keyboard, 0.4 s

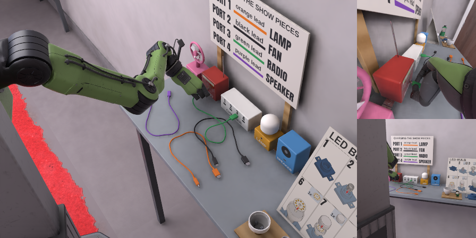R 1 1102 1116, 40 89 20, 54 -6 -84, 1, tips 19 33 107, 19 54 109, 7 45 62, -10 43 55. Base. Camera 1127, -6 74 67, 100 8 0

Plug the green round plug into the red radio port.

> d3 w3 x1
